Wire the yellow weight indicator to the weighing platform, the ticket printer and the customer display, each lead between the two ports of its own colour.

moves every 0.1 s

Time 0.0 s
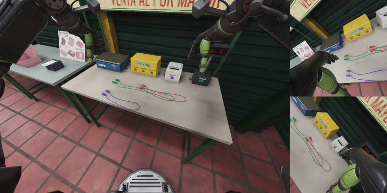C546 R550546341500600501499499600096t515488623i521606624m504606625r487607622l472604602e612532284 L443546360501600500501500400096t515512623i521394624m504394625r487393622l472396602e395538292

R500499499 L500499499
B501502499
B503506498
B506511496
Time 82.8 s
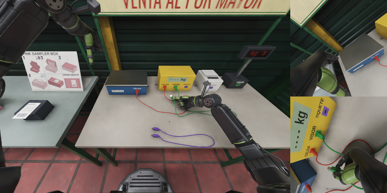C546 R549619363410521539538583542001t515535625i516559626m507544567r490541559l478541554e606608262 L443546360501600500501500400096t515512623i521394624m504394625r487393622l472396602e395538292

R526497512483519517500i501492498
R527497512483518517500t501509497i502491497r500501499l500500499
R526497511483518517500t501511497i501490497m500501498r500501498l500501498
R523497510485516515500t501512496i502488496
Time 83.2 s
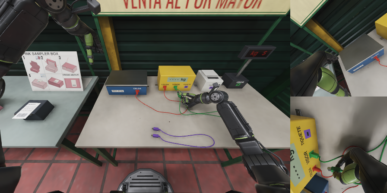C546 R562617370421510561518598506001t515536625i516559626m507545565r490542558l478541553e605608265 L443546360501600500501500400096t515512623i521394624m504394625r487393622l472396602e394538292

R520497509487514513500t501513496i502487496m500501497r499501498l500501498
R514497506491510510500t501511496i502488496
R508497503494507506500t501508498i501492498
R503498501t500507498i500493498m500499501r500500501l501499501
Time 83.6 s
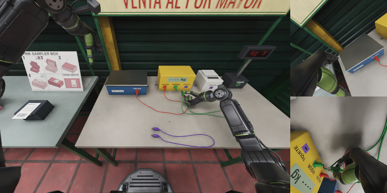C546 R568617372428509569505600493001t515536625i516559626m507545563r490543556l478542551e604607267 L443546360501600500501500400096t515512623i521394624m504394625r487393622l472396602e394538292

R501499500i501493498m500499502
Rr500499502l501499502
Rm500500502
hold
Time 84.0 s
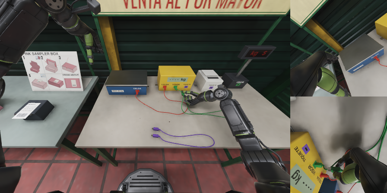C546 R568617373429509570505600492001t515536625i516559626m507544566r490542559l478541553e604607267 L443546360501600500501500400096t515512623i521394624m504394625r487393622l472396602e394538292

hold
B500496500
B501489500
R501499499500500501500 B501481500
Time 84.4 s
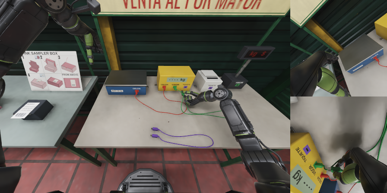C546 R568616373429509570506600493001t515536625i516559626m507544566r490542559l478541553e605607267 L443547360501600500501500400096t515512623i521394624m504394625r487393622l472396602e395538292

B501474500
B502466500
B502460500
B502454499
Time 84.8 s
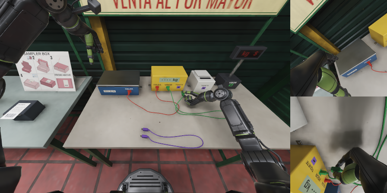C546 R568617373429509570505600492001t515536625i516559626m507544566r490542559l478541553e602607267 L443547360501600500501500400096t515512623i521394624m504394625r487393622l472396602e393538292

B503448499
B503443500
B503440500
B503437500
